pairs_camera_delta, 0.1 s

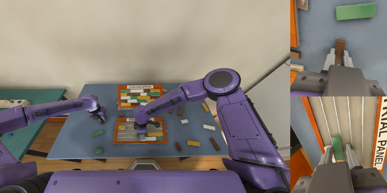R -18 239 624, 0 73 68, -2 -68 73, 40. L -309 159 700, 0 62 78, -100 7 -5, 22. Base. Head 0 52. Camera 667, 0 -62 -78

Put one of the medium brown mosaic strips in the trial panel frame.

R: position x=+4 y=-14 z=-11 rotation rx=+0.0 ry=-0.6 rz=-0.8 | L: position x=+5 y=-11 z=-15 rotation rx=-0.2 ry=-0.8 rz=-1.0 grip=-10 | base forward=+0 left=+0 turn_left=+0.0
